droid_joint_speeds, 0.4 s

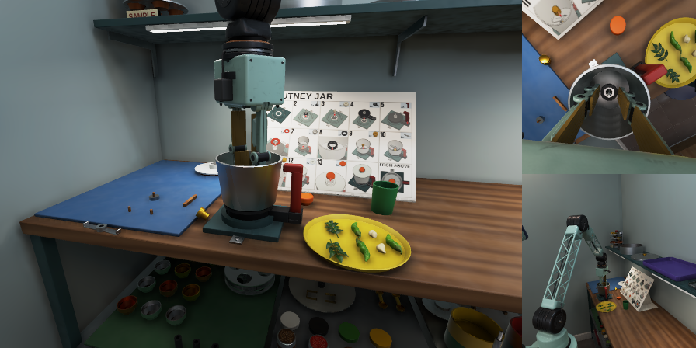R joints 17 32 107 0 41 93, 727 -213 79, 0 0 -100, -94 34 0, 47. Torso joints 31. Camera 416 180 266, 55 -78 -30, -81 -58 1

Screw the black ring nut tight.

[0.00, 0.00, 0.01, 0.00, -0.01, -1.57, 0.73, 0.000]
